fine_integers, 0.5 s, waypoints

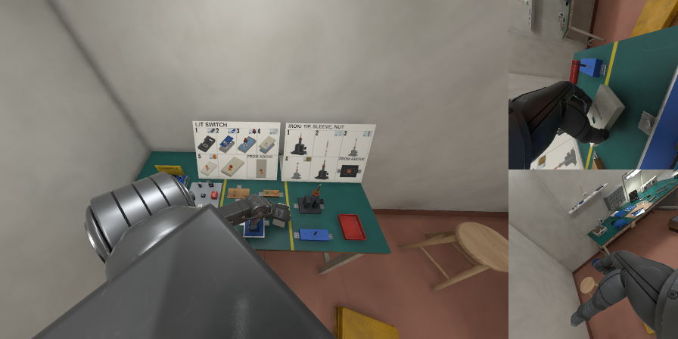R 460 -348 663, 91 16 -37, 7 -97 -25, 81, tips 13 -10 103, 18 89 104, 3 90 105, -11 90 102, -24 88 86. L 414 196 36, 46 22 -86, -42 91 0, 31, tips 13 -9 104, 12 -68 105, 6 -37 55, -8 -33 50, -18 -34 44. Base. Head 45 51. Camera 105 54 748, 44 45 -78, 71 -70 0
46023,-34788,66346,-24125,1145,-15884,8060,1252,-1037,10329,1776,8900,10427,330,8963,10528,-1055,8991,10218,-2367,8785,8576,41412,19574,3626,-5623,25571,1569,3076,1279,-939,10438,1232,-6834,10525,564,-3716,5453,-827,-3337,4951,-1795,-3355,4437,0,0,0,7902,8890

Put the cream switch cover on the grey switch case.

46044,-34761,66358,-24115,1151,-15901,8060,1252,-1034,10329,1776,8898,10428,330,8961,10529,-1056,8989,10218,-2367,8783,8577,40571,20199,5573,122,26188,-17,1581,1363,-2381,10256,1369,-5347,10332,565,-3817,5234,-827,-3479,4788,-1787,-3453,4321,-11,9,-1,7900,8890
